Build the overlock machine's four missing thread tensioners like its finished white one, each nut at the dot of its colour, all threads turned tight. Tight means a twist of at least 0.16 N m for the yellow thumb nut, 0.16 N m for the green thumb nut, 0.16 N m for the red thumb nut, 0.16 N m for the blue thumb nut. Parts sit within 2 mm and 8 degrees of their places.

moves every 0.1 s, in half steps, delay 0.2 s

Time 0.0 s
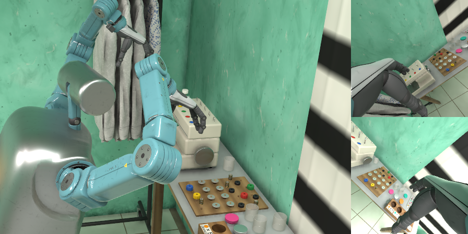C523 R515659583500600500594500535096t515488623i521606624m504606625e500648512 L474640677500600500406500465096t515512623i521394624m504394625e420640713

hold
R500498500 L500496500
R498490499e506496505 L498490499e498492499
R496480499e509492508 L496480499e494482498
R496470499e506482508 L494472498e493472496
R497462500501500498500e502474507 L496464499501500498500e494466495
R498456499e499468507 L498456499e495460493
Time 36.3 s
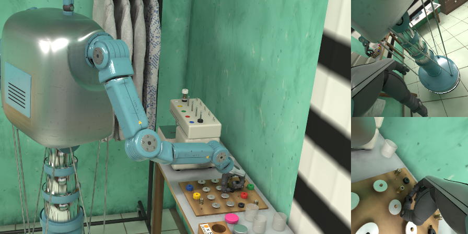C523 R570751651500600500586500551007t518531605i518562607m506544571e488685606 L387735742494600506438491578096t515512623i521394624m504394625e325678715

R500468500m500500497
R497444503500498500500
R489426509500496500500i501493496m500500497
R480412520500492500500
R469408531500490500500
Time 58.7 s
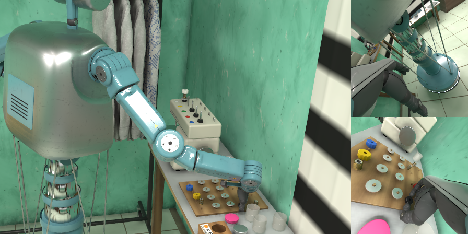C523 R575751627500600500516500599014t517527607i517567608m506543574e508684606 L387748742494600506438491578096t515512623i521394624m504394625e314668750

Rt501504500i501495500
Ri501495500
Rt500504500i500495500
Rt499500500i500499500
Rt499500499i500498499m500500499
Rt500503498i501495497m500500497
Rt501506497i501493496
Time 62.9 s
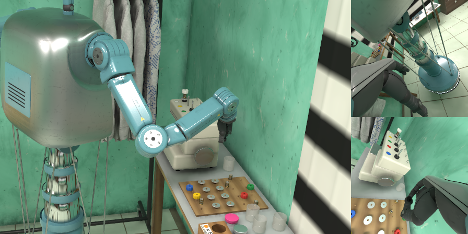C523 R556700658500600500535500594008t518531606i518562608m506545563e494679601 L387735742494600506438491578096t515512623i521394624m504394625e321644772

R458450585502512501500e526504543
R458460590500512500500e529506553
R462474598500514500500
R463486603502514501500
R468494604502512501500
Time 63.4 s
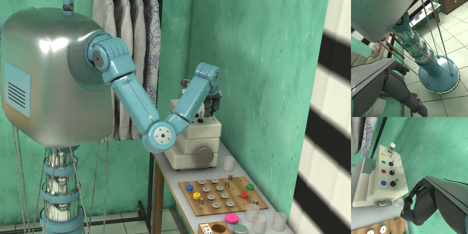C523 R545687681501600499545500589008t518531606i518562608m506545563e500680611 L387735742494600506438491578096t515512623i521394624m504394625e321644772

R469498605502512501500
R469500605500512500500
R469500605501512498500
R469500605501512498500
R469500602502512501500
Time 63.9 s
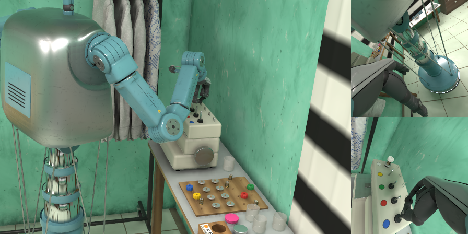C523 R536686708500600499556500583008t518531606i518562608m506545563e505682632 L387735742494600506438491578096t515512623i521394624m504394625e321644772

R471502593502510501500
R476506582501508498500
R481514560
R488520539
R495520519
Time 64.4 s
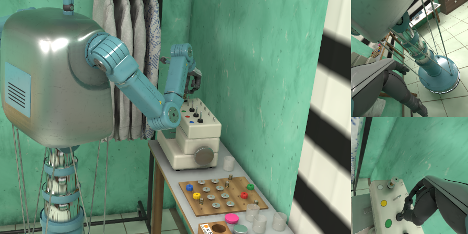C523 R529687733500600500563500578008t518531606i518562608m506545563e503680655 L387735742494600506438491578096t515512623i521394624m504394625e321644772

R498516506
R500510500
hold
hold
hold
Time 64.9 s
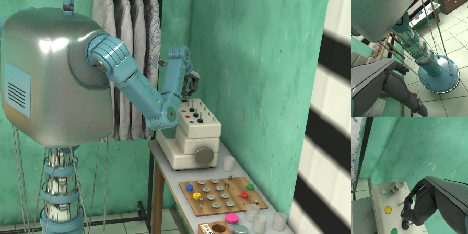C523 R528690736500600500563500578008t518531606i518562608m506545563e501681657 L387735742494600506438491578096t515512623i521394624m504394625e321644772

R500502500
R500504503
R500508503
R500510500
R500510500
R500508500
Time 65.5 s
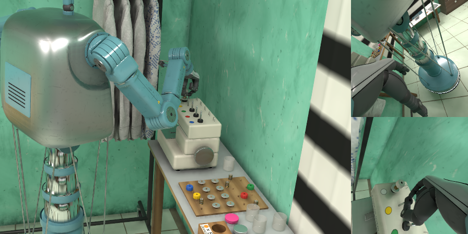C523 R528692737500600500563500578008t518531606i518562608m506545563e500681657 L387735742494600506438491578096t515512623i521394624m504394625e321644772

hold
R500502500
hold
hold
R500518500
R500534500
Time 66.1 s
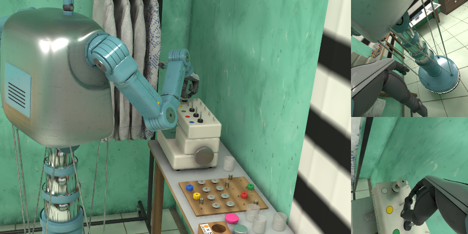C523 R528693737500600500563500578008t518531606i518562608m506545563e500682656 L387735742494600506438491578096t515512623i521394624m504394625e321644772

R500542500
R500540500
R500530500
R500518500
hold
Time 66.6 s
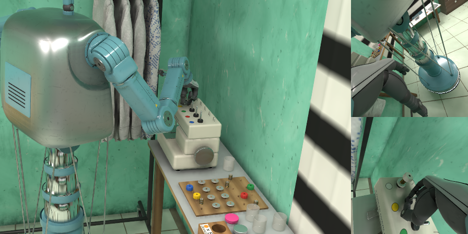C523 R528702737500600500563500578008t518531606i518562608m506545563e498684654 L387735742494600506438491578096t515512623i521394624m504394625e321644772

hold
Rt500506498i502491496m500501500
hold
hold
Rt500503499i501496498
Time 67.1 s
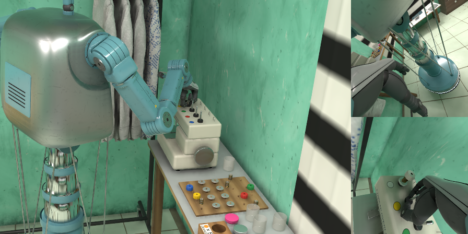C523 R528703737500600500563500578008t518531606i518562608m506545563e497685653 L387735742494600506438491578096t515512623i521394624m504394625e321644772

Rt500500499i499500500m500499500
Rt500499500i499501500
Rt500498500i499502500
Rt500497501i500502500
Rt500496501i500503500
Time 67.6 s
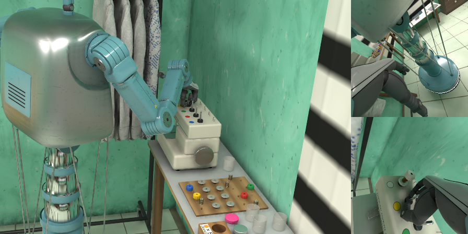C523 R528703737500600500563500578009t518530607i518563609m506545563e497685653 L387735742494600506438491578096t515512623i521394624m504394625e321644772

Rt499495500i499506499m500499504
Rt499497499i499505499m500500506
Rm500501507
Rm500500506
R500486500m500499505
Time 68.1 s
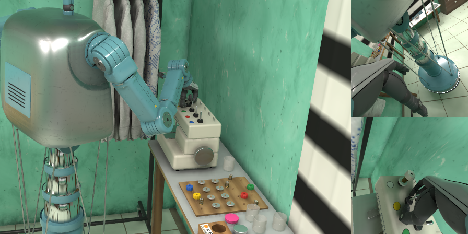C523 R528703737500600500563500578017t517524607i517569608m506544567e497685653 L387735742494600506438491578096t515512623i521394624m504394625e321644772

R500460500i500499500
R502434494m500500502
R505416481
R513428453
R523458423
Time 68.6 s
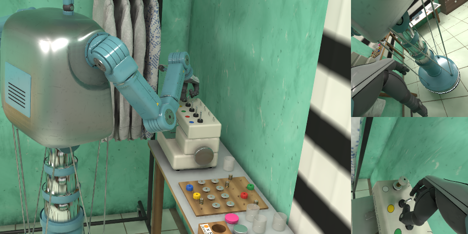C523 R528693736501600500563499578017t517525606i517569608m506543574e499683655 L387735742494600506438491578096t515512623i521394624m504394625e321644772

R528486401
R531496395
R531500395
R531500395e496504418
R531498395
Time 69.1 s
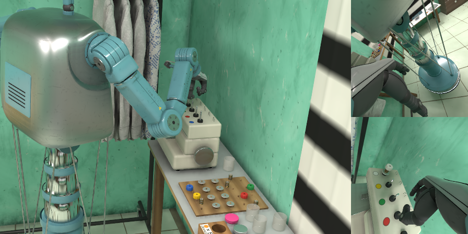C523 R535685714501600501563499578017t517525606i517569608m506544574e504682643 L387735742494600506438491578096t515512623i521394624m504394625e321644772

R531498395
R531504398
R530514400
R530534408
R529560422e448510443
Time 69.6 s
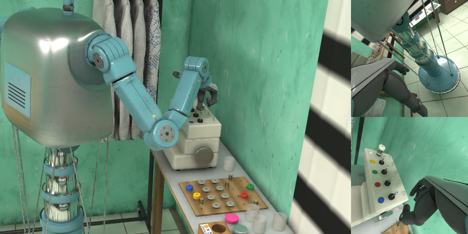C523 R543686686500600501563499578017t517525606i517569608m506544574e501682620 L387735742494600506438491578096t515512623i521394624m504394625e321644772

R525584443
R519598461
R516604472
R515606476
R515606479
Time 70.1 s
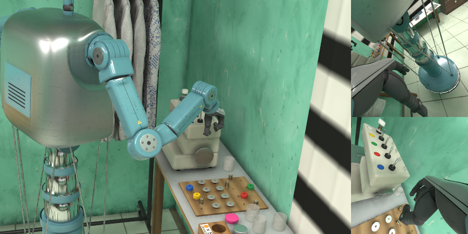C523 R549705670500600500563500578017t517525606i517569608m506544574e489684606 L387735742494600506438491578096t515512623i521394624m504394625e321644772

R515606479
R514600480
R513590482e484510513
R510574485
R509556489
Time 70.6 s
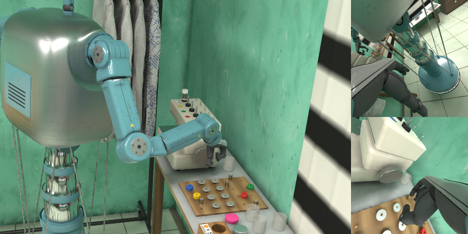C523 R553732664500600500563500578017t517525606i517569608m506544574e480687605 L387735742494600506438491578096t515512623i521394624m504394625e321644772

R506538492
R504524495
R501514498
hold
hold
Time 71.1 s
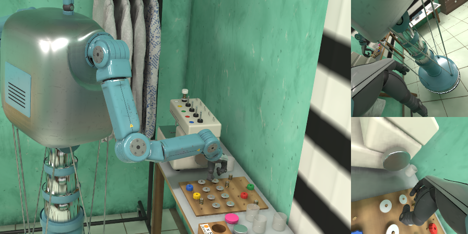C523 R555744662500600500563500578017t517525606i517569608m506544574e479689607 L387735742494600506438491578096t515512623i521394624m504394625e321644772

R500500500
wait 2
R499506510
R499512520
R499518517
R500520506
R500518500
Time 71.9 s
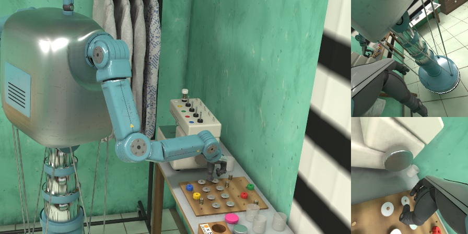C523 R555746664500600500563500578017t517525606i517569608m506544574e480689609 L387735742494600506438491578096t515512623i521394624m504394625e321644772

R500512500
R500506500
hold
hold
hold
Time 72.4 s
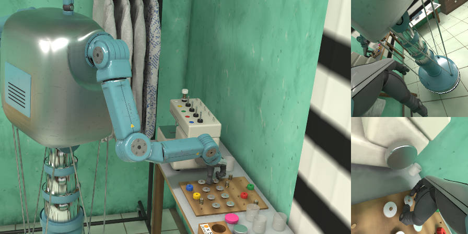C523 R555749665500600500563500578017t517525606i517569608m506544574e480690610 L387735742494600506438491578096t515512623i521394624m504394625e321644772

Rt501505500i501495500
hold
Ri501495500
Rt499500500i500499500
Rt500500499i500498499
Rt500502498i500496498m500500497
hold
